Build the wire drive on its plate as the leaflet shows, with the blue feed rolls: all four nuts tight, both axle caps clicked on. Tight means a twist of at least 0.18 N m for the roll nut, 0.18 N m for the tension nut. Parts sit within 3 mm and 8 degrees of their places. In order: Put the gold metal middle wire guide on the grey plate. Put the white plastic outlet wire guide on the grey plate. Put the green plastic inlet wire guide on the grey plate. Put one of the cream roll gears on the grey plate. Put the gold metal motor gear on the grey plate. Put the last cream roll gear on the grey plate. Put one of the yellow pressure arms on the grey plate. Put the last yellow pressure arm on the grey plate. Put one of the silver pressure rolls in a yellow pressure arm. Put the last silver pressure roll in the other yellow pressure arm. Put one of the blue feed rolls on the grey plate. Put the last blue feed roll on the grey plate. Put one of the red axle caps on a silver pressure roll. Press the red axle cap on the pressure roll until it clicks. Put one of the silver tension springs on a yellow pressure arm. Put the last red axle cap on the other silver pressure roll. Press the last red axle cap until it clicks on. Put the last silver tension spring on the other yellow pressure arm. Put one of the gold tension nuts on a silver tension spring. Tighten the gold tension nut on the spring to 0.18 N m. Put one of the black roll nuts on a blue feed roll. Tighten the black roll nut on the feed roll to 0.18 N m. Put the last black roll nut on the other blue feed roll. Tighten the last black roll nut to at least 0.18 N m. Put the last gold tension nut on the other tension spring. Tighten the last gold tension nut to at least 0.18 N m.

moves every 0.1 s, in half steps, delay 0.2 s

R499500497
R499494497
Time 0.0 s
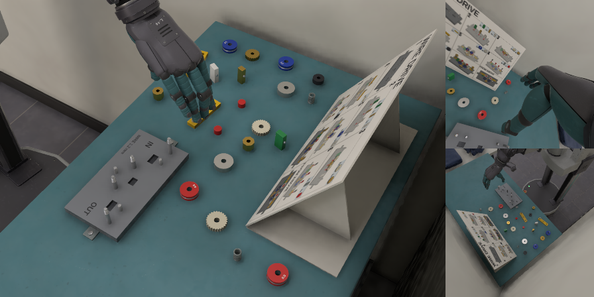C551 R483648397500600500575500434093t515490622i521603619m504605623r487605619l472601598e438607421

R499480497e500480500
R499464497e500464500
R499452497e500452500
R499450497e502452501
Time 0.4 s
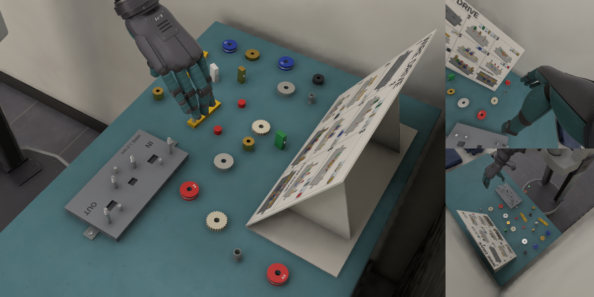C551 R483643397500600500575500434093t515490622i521603619m504605623r487605619l472601598e438603421

R499454497e500454500
R499466497e500464500
R499482497
hold
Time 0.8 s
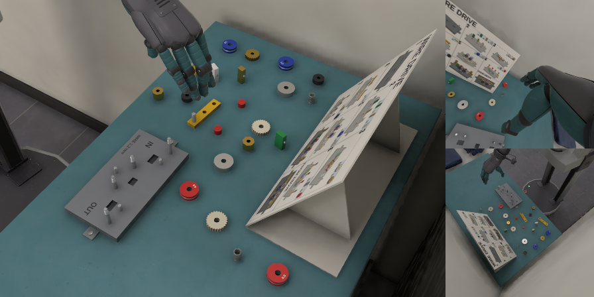C551 R483634397500600500575500434093t515490622i521603619m504605623r487605619l472601598e438594421

hold
hold
hold
hold
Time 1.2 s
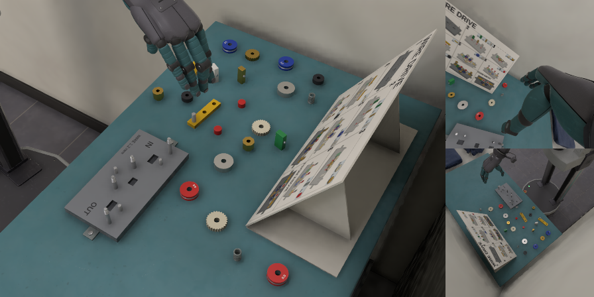C551 R483634397500600500575500434093t515490622i521603619m504605623r487605619l472601598e438593421

Ri499500500m500497500
Ri498500500m500484501r500487503l500496502
Ri496500500m500453490r500461499l501477507
Ri495500500m501442474r502436478l506450499
Rm502450465r503443462l509441480
Rm502474472r503465461l508454468
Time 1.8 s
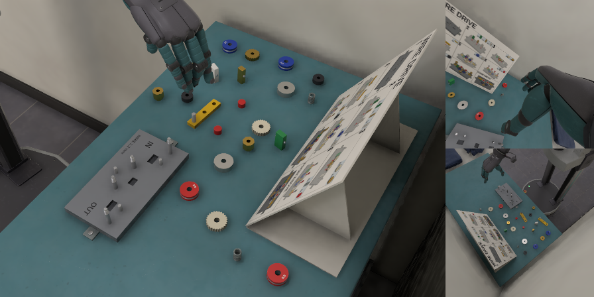C551 R483634397500600500575500434078t515490622i517603619m504563616r488568619l473579605e438593421

Rr502487475l505478474
Rm501497495r501496490l503493485
Rt500501500i500499500m500499498r501498496l502498493
R502500501500498500500t500505500i500496501
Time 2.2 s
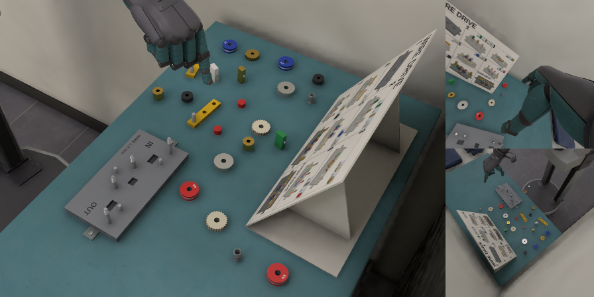C551 R483634397500600500575500434065t515490622i516603619m506537588r491532580l480533575e438593421

R505502507501494498500t500508500i500493502
R510514531503482499500t500510500i500491503
R517532555502470501500t500511500
R529560587500454500500t500511500i500494501
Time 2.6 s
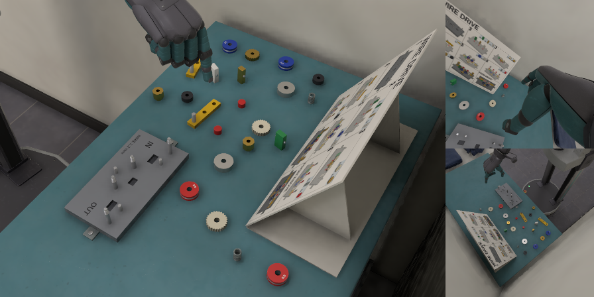C551 R484635400500600500579500439054t515498622i516597620m506536587r492531579l481532571e438594423

R538588613500440500500t500511500i500494501
R541602626500434500500t500510500i499491501
R542606629503432499500t500507500i499492501
R541604631503432499500t500506500i500491501
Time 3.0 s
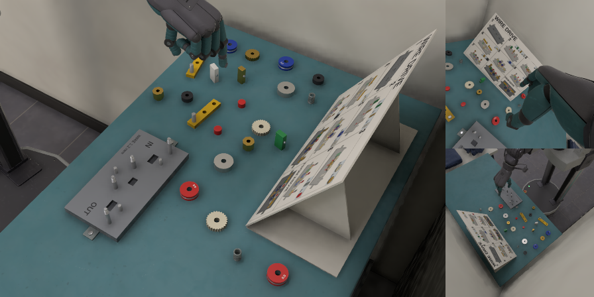C551 R492652423499600499597501474037t515510622i515588622m506536587r492531579l482532571e441608433

R541604628503432499500i500491501
R541604628503432499500t500504500i500489500
R541606628503432499500t500504500i500490500
R540606621503436499500t500506500i500494500
